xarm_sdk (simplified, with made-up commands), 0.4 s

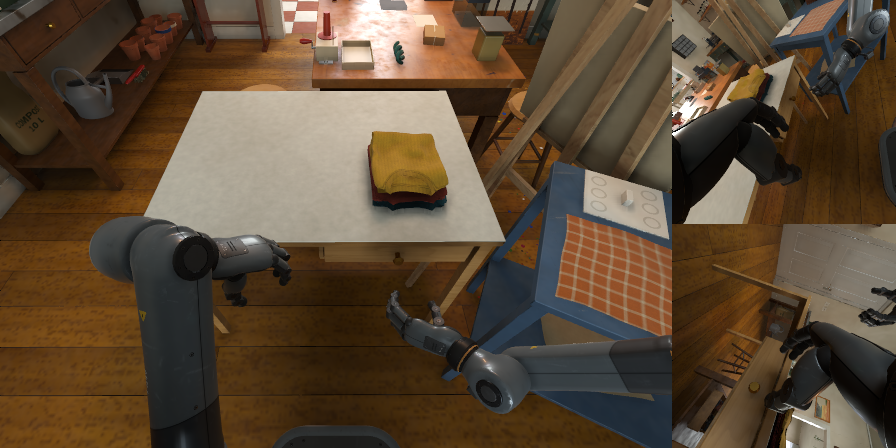R 426 -176 714, 92 -2 -38, 2 100 1, 67, tips 17 5 123, 27 89 124, 6 89 125, -16 89 121. L 383 126 902, -2 0 -100, -62 79 1, 58, tips 16 -10 124, 27 -84 125, 6 -84 125, -16 -84 121. Base. Head 0 52. Camera 149 0 1389, 60 0 -80, 0 -100 0
right.set_servo_cartesian([426.2, -175.6, 714.2, 179.0, 67.5, 178.0])
right.set_gripper_position(596)
right.move_thumb(16.8, 4.8, 123.5)
right.move_index(27.4, 88.5, 124.5)
right.move_middle(5.6, 88.7, 124.8)
right.move_ring(-16.3, 88.7, 120.9)
left.set_servo_cartesian([383.0, 126.2, 902.1, 179.3, -0.6, -141.8])
left.set_gripper_position(511)
left.move_thumb(16.4, -9.5, 123.7)
left.move_index(26.9, -83.7, 124.9)
left.move_middle(5.6, -83.7, 124.7)
left.move_ring(-15.9, -83.6, 120.7)
base.move(0.0, 0.0, 0.0)
head.move(-0.1, 51.9)

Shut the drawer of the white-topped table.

right.set_servo_cartesian([416.2, -178.4, 720.7, 178.5, 67.0, 177.5])
right.move_thumb(16.9, 4.3, 123.2)
right.move_index(27.2, 88.7, 124.4)
right.move_middle(5.6, 87.9, 124.4)
right.move_ring(-16.6, 88.4, 121.1)
left.set_servo_cartesian([383.0, 126.9, 904.7, 179.6, -0.3, -141.8])
left.set_gripper_position(514)
left.move_thumb(16.4, -9.6, 123.7)
left.move_index(26.5, -83.7, 124.9)
left.move_middle(5.6, -83.5, 124.1)
left.move_ring(-16.2, -83.6, 120.7)
base.move(-0.1, 0.0, 0.0)
head.move(0.1, 51.9)
